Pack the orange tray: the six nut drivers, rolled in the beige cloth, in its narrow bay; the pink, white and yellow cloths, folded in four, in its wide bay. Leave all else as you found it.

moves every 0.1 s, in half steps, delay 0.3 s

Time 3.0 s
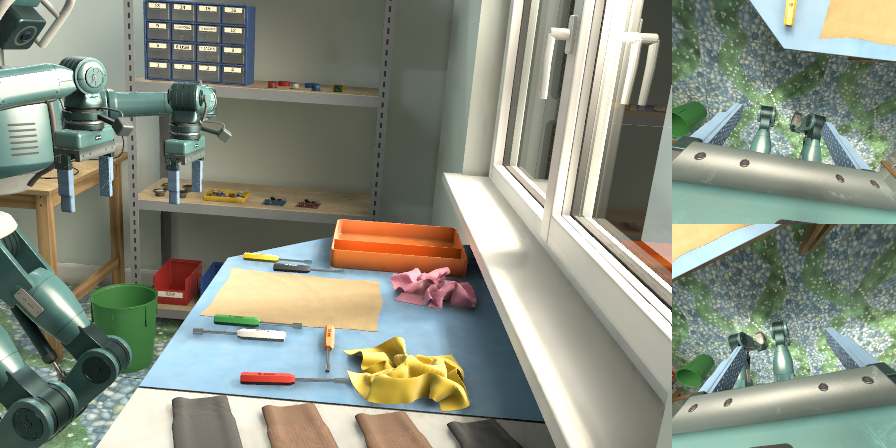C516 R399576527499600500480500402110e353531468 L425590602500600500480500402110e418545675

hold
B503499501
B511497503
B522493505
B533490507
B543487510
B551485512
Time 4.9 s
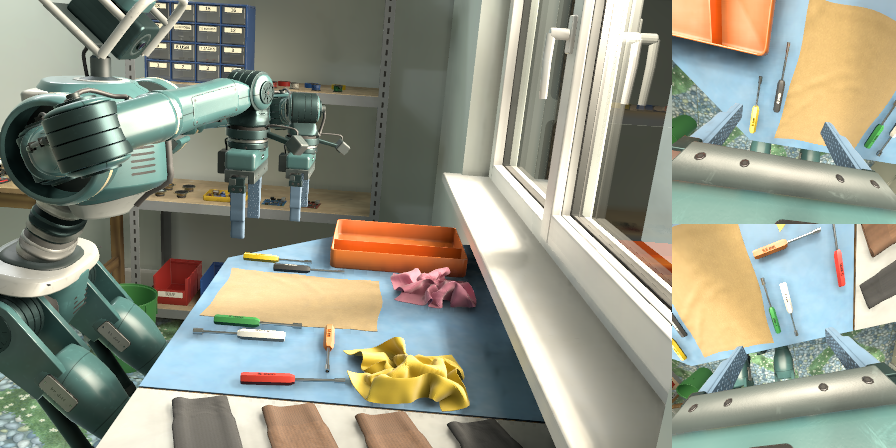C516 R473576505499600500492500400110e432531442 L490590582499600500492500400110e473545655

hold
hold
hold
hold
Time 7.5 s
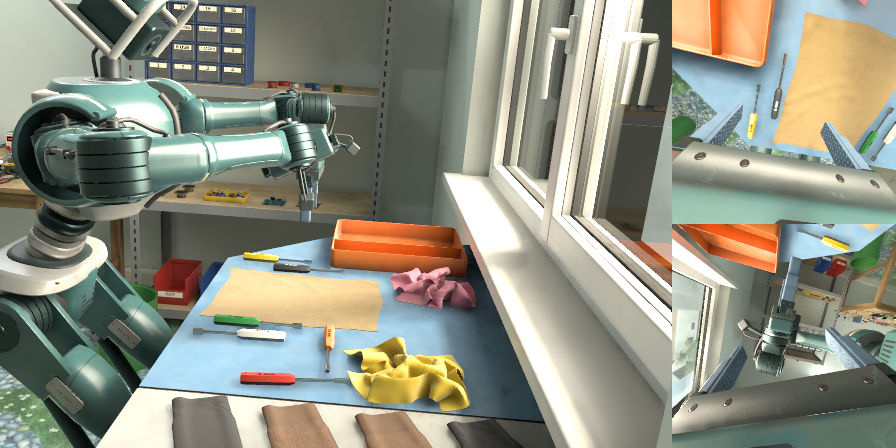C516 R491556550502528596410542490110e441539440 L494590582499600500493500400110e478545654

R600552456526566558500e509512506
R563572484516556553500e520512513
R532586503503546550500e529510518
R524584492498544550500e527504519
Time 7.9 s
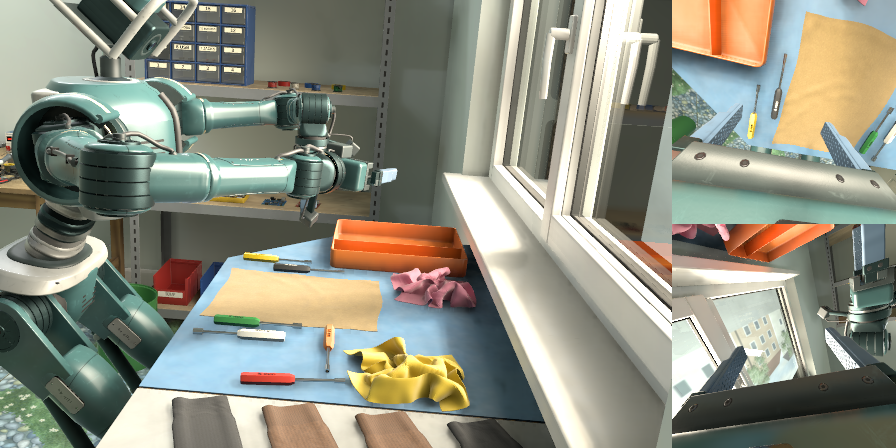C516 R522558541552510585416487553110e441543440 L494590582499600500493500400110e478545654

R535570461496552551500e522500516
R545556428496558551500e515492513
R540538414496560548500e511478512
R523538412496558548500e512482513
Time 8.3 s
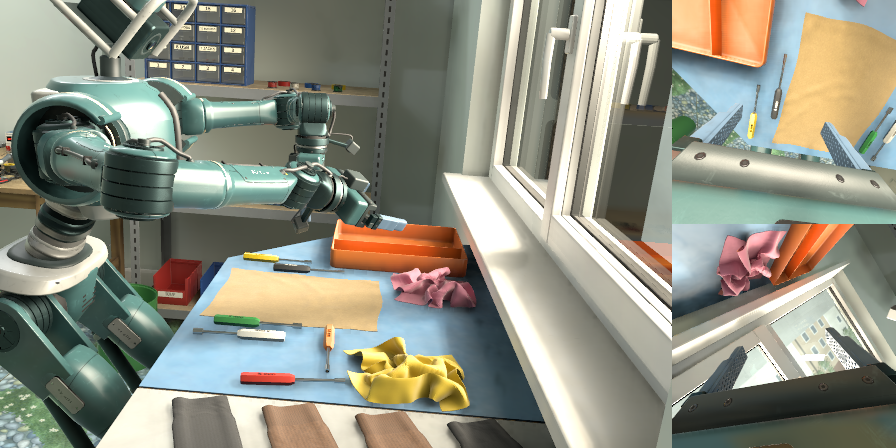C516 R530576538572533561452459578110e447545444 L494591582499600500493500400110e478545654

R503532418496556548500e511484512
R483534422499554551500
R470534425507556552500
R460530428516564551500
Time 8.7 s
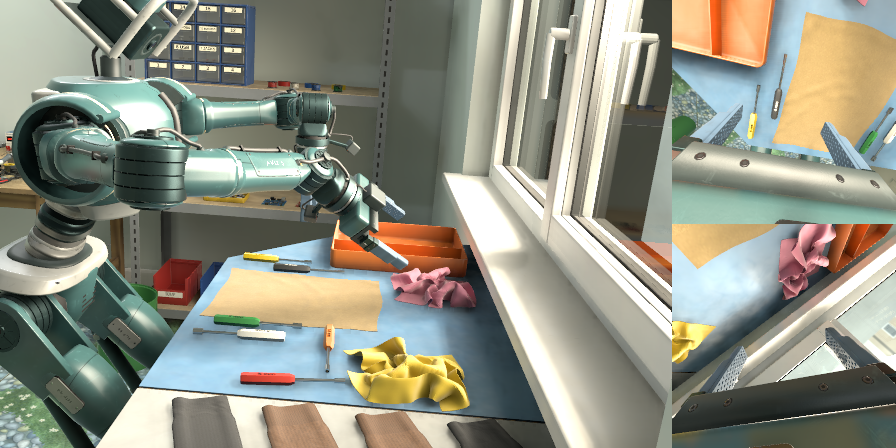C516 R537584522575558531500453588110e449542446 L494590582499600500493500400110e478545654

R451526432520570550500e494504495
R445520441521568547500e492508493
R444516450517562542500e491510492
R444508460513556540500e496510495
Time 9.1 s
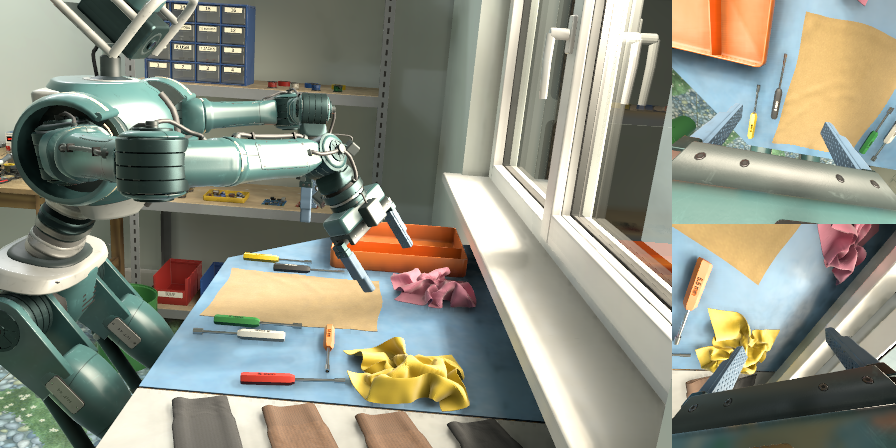C516 R530592503551586503562460568110e450539447 L494590582499600500493500400110e478545654

R447504470511548537500
R455502477509540531500
R461500482507534525500
R468496487505526519500
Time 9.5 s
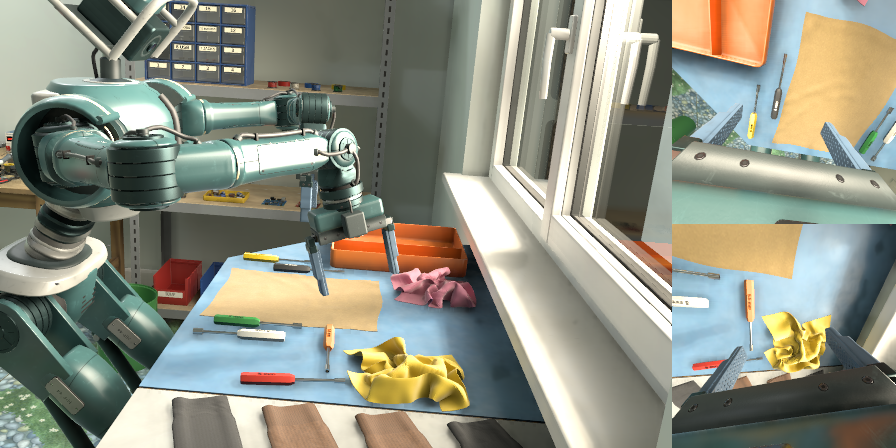C516 R517594493522598498594480527110e448542445 L494590582500600500493500400110e478545654

R476496491502518516500
R484496495501512512500
R493498498
hold
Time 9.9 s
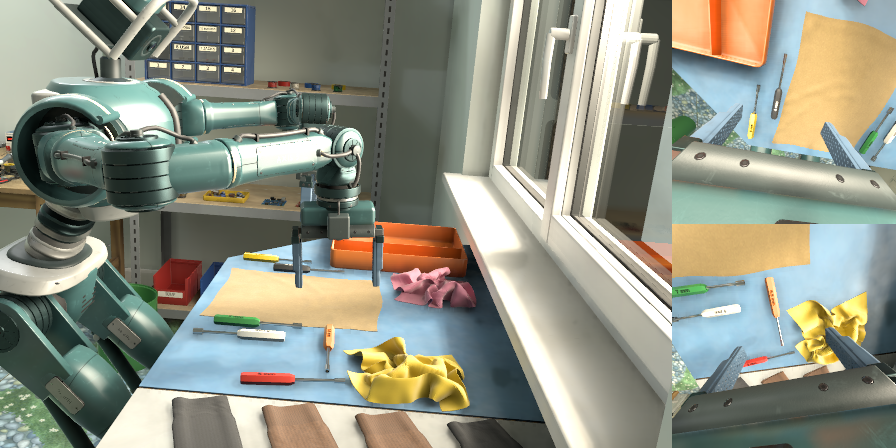C516 R509594490505600499600495504110e447542444 L494590582499600500493500400110e478545654

R500500500
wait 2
R500510500500500500489 L490512513500502500489
R500520500500500500478 L479526529500502500478
R498524501 L477532533
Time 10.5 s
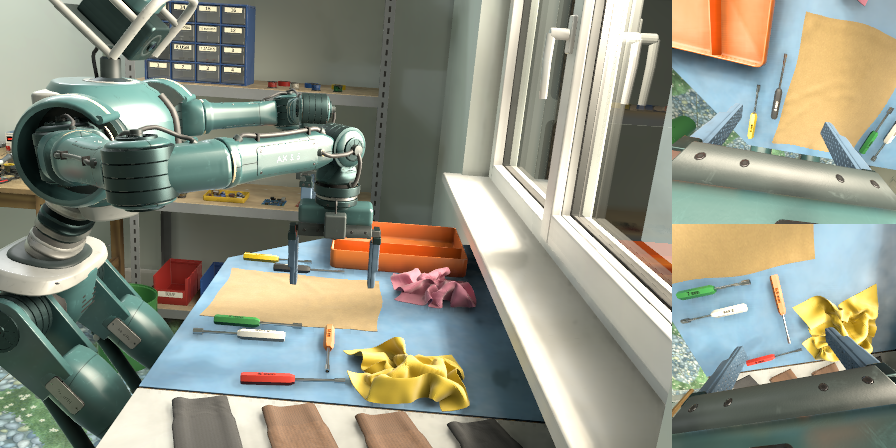C516 R507593489500600500600500499110e447542444 L494590582499600500493500400110e478545654

R500524500500500500467 L479530531500502500480
R499526498 L479530529
R500526500500500500464 L481532527500502500486
R500526500 L483532523
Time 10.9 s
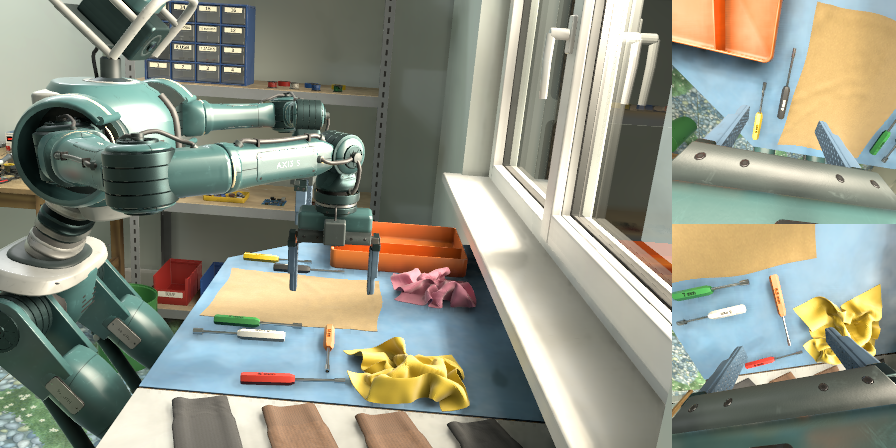C516 R507597489500600500600500499110e447543444 L490595587500600500492500400088e475548659

R500526500500500500472 L484532522500502500487
R500528500 L485532519
R500528500500500500479 L486532518500500500488
R500530500 L491532514
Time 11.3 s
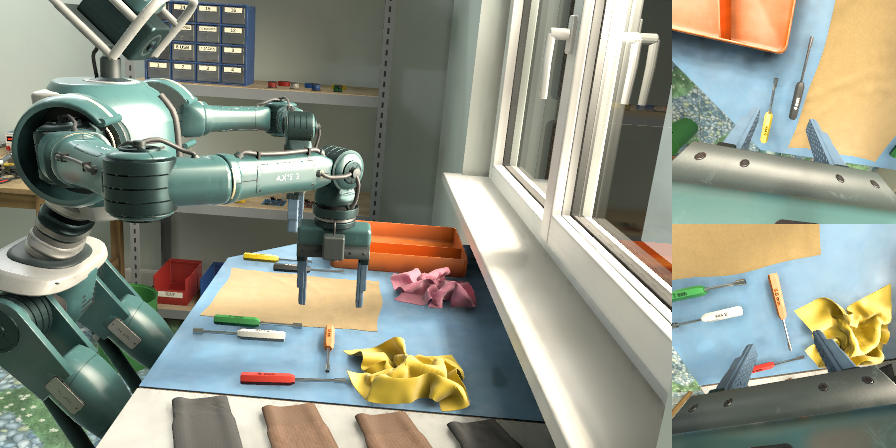C516 R507602489500600500600500499074e447545444 L486602593500600500490500400065e471551665

R500530500500500500487 L493534510500500500488
R500534500 L493534508
R500534500500500500488 L495534506500500500488
R500536500 L496534505
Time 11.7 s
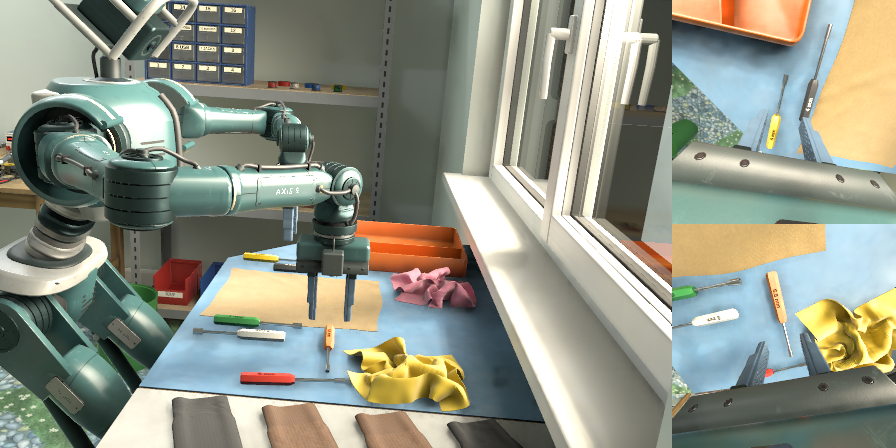C516 R507609489500600500600500499044e447548444 L483609596500600500490500401045e467555669

R502534499 L495532504
R500520500 L497520502
R500506500
L500500500
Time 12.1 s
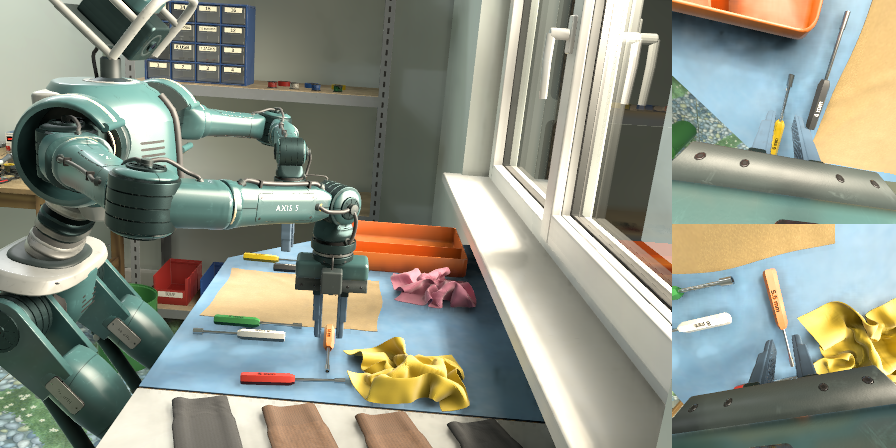C516 R507616489500600500600500499024e447551444 L482616598500600500489500401024e466558671

hold
R500500500
R500506500 L500506500e502494499
R500512500 L500512500
R502516499 L500516500
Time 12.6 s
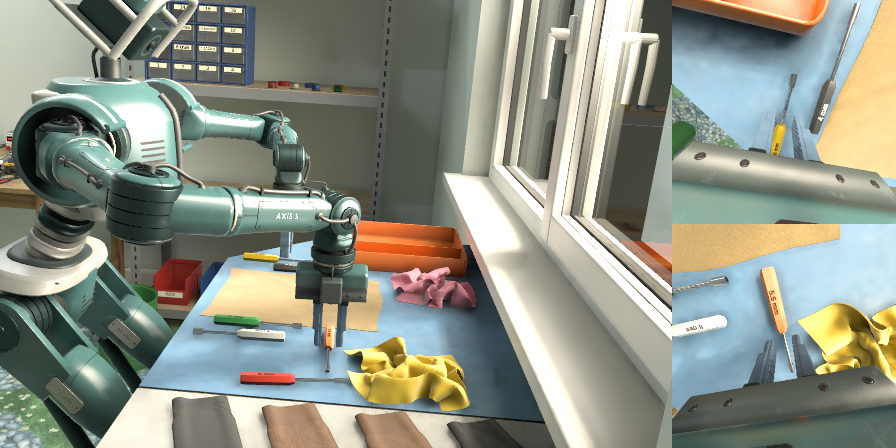C516 R507619489500600500600500499024e448552444 L481619598500600500489500401024e465559671

R500518497 L500520500
R499518498 L500518500
R499514498 L500514500
R500508500 L500508500
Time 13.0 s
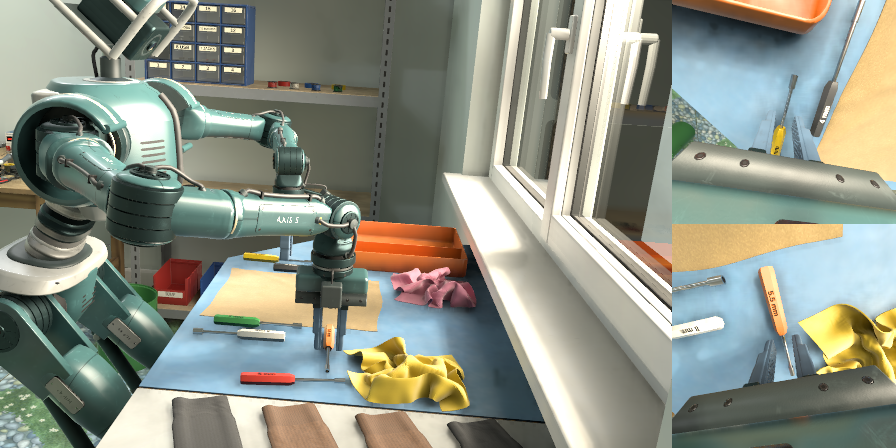C516 R507621489500600500600500499024e448553445 L481621598500600500489500401024e465559671

hold
hold
hold
R500500500500500500476 L500502500500500500476
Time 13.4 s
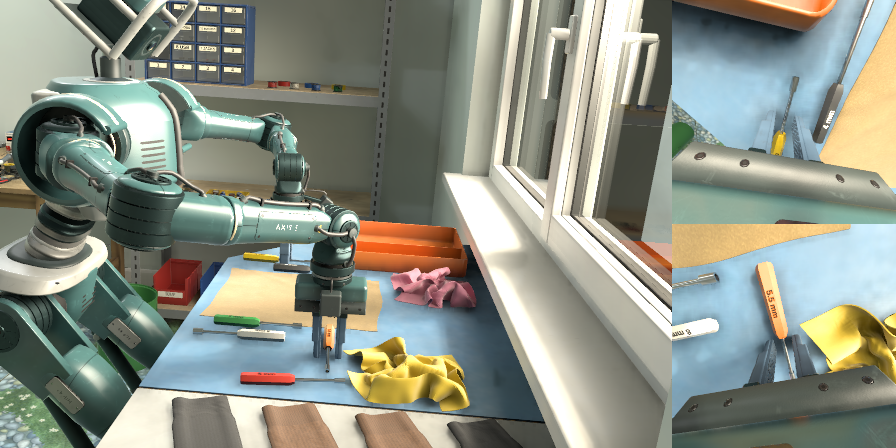C516 R507624489500600500600500499024e448554445 L481624598500600500489500401024e465561671

hold
hold
hold
hold
hold
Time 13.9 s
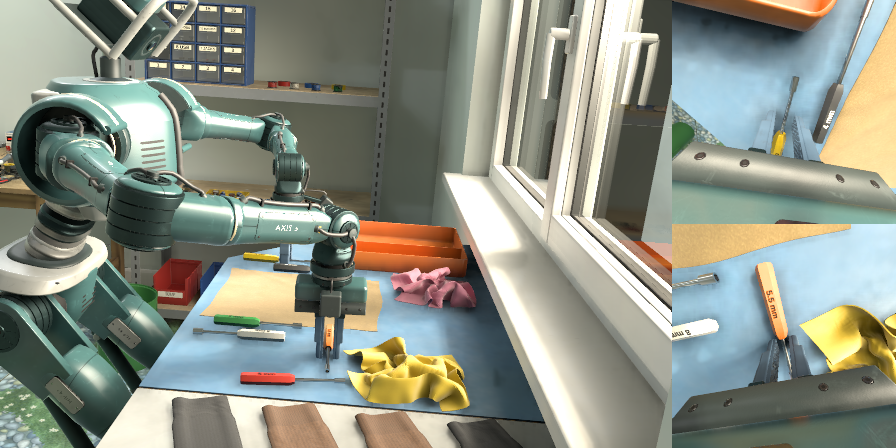C516 R507624489500600500600500499016e448554445 L481624598500600500489500401024e465561671

hold
hold
hold
hold
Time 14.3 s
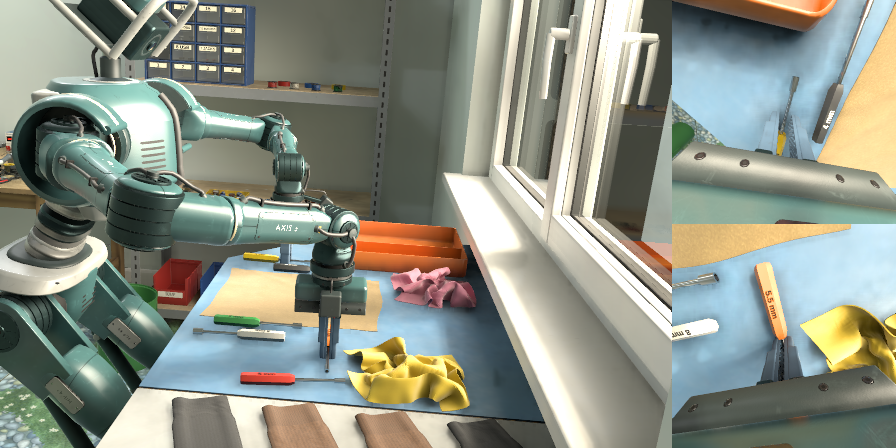C516 R507624489500600500600500499003e448554445 L481624598500600500489500401010e465561671

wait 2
R500484500 L500486497500504500500
R497470500 L500470497500506500500
R496464501 L500462497500508500500
R496464501 L500462497500508500500
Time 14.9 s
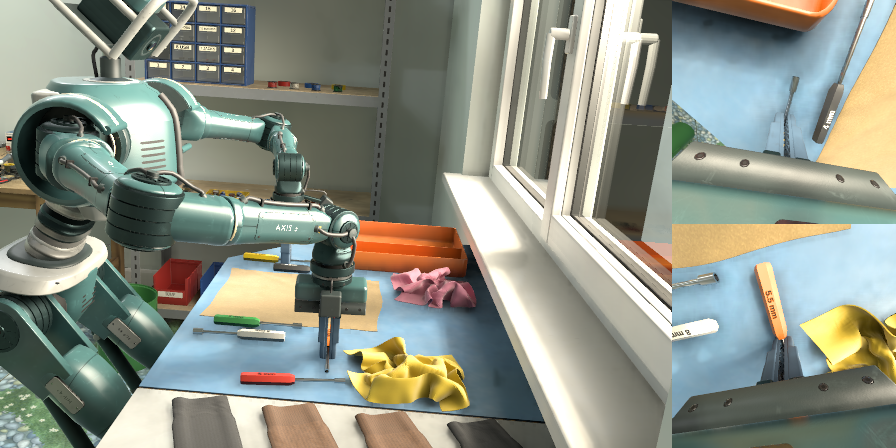C516 R507624489500600500600500499003e448554445 L481624598500600500489500401003e465561671

R496468501 L499468496500510500500
R496472501 L498478494500512500500
R496476501 L499488488500514500500
R493480500 L501496482500520500500
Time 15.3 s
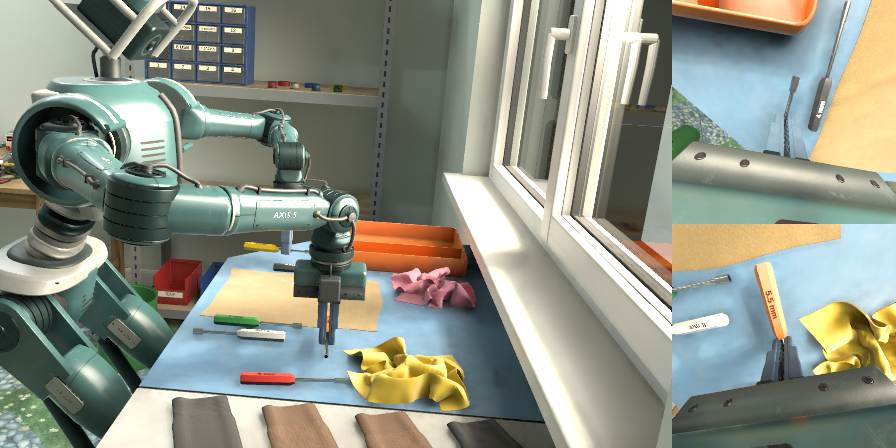C516 R506617489500600500600500499003e447552444 L481617598500600500484500401003e466558671

R491488502 L501498474500524500500
R490494503 L499500468500528500500
R489496506500502500500 L499500463500530500500
R488498507 L498500458500532500500
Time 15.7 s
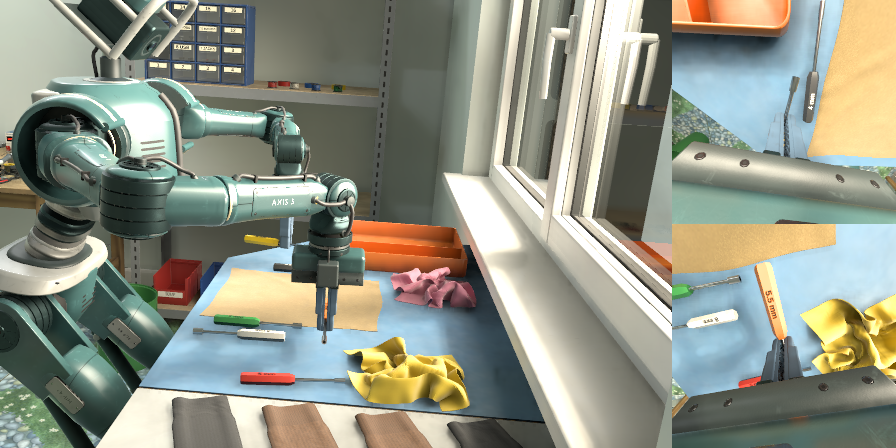C516 R505612489500600500600500499003e446550443 L481614596500600500475500403003e468557669

R486498508e496494495 L499500456500534500500
R484498509e495492496 L500502454500534500500
R484498509500502500500 L500502454500536500500
R484500509 L500500454500536500500
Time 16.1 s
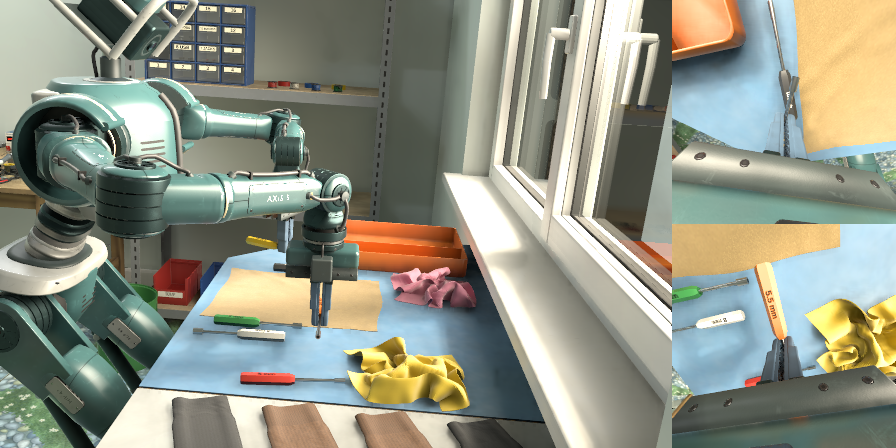C516 R503611490500600500600500498003e445550442 L481614587500600500451500413003e473557661

R484500509500502500500 L498500454500534500500
R483500511501502502500 L498500454499534498500e519494455
R483498513501502502500 L499500453499536498500e518494454
R483498513500502500500 L499500453500536500500e516496455
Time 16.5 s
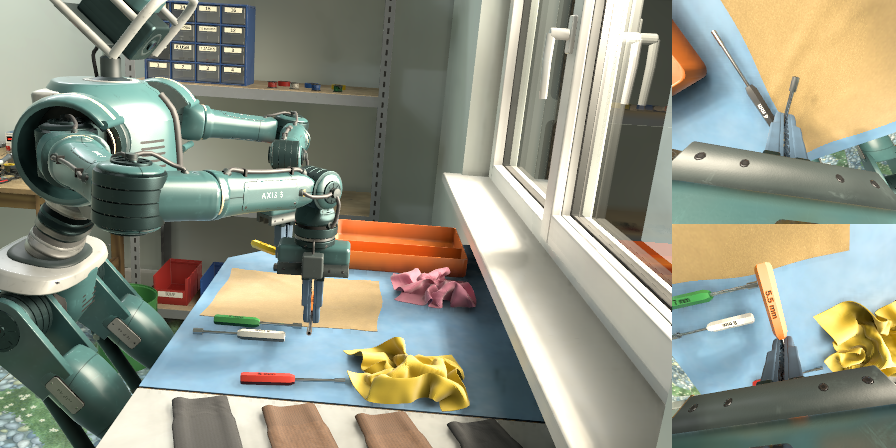C516 R499610492500600500600500497003e444549442 L481614577500600500429500429003e478557651

R481498515 L499502456500534500500
R478500514500502500500 L499502456500534500500
R477500515500504500500 L499500456500534500500
R477500515 L500500457500534500500
